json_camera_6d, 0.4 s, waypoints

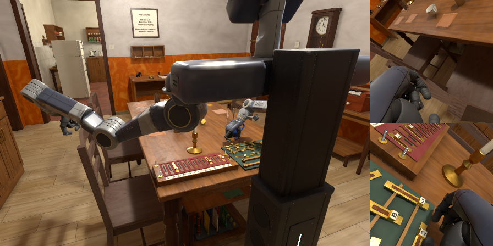R 293 111 1285, 2 93 36, -94 13 -30, 13, tips 17 27 107, 17 67 108, 7 43 74, -10 41 66, -21 39 59. L -482 44 904, 2 93 36, -16 36 -92, 13, tips 17 -27 107, 17 -67 108, 6 -43 74, -10 -40 66, -21 -39 60. Base. Camera 1375, -1 -93 -36
{"right": {"position": [0.293, 0.111, 1.285], "rotation": [0.327, 0.336, -0.883, -0.945, 0.131, -0.300], "gripper": 0.013, "thumb": [0.017, 0.027, 0.107], "index": [0.017, 0.067, 0.108], "middle": [0.007, 0.043, 0.074], "ring": [-0.010, 0.041, 0.066], "little": [-0.021, 0.039, 0.059]}, "left": {"position": [-0.482, 0.044, 0.904], "rotation": [0.986, 0.041, -0.161, -0.165, 0.361, -0.918], "gripper": 0.013, "thumb": [0.017, -0.027, 0.107], "index": [0.017, -0.067, 0.108], "middle": [0.006, -0.043, 0.074], "ring": [-0.010, -0.040, 0.066], "little": [-0.021, -0.039, 0.060]}, "base": [0.000, 0.000, 0.000]}

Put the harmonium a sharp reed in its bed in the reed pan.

{"right": {"position": [0.291, 0.120, 1.289], "rotation": [0.330, 0.338, -0.881, -0.944, 0.134, -0.302], "gripper": 0.013, "thumb": [0.018, 0.026, 0.106], "index": [0.017, 0.066, 0.108], "middle": [0.007, 0.044, 0.073], "ring": [-0.010, 0.041, 0.065], "little": [-0.021, 0.039, 0.060]}, "left": {"position": [-0.481, 0.044, 0.904], "rotation": [0.986, 0.041, -0.161, -0.165, 0.361, -0.918], "gripper": 0.013, "thumb": [0.017, -0.027, 0.107], "index": [0.017, -0.067, 0.108], "middle": [0.006, -0.044, 0.074], "ring": [-0.010, -0.040, 0.066], "little": [-0.021, -0.039, 0.060]}, "base": [0.000, 0.000, 0.000]}
